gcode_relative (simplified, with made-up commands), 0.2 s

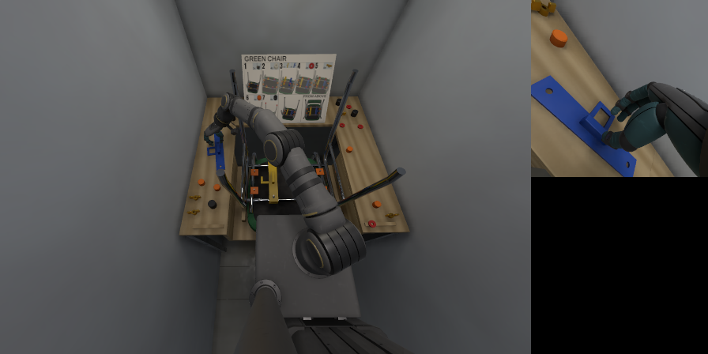R 522 381 205, 4 0 -100, -18 98 -1, 26, tips 12 20 104, 20 59 105, 5 58 105. Base. Head 0 62. Camera 4 159 840, 47 0 -88, 0 -100 0

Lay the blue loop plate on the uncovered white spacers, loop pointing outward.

G91 G1 X0.8 Y0.9 Z-8.7 A-0.1 B0.5 C0.1 S25.9
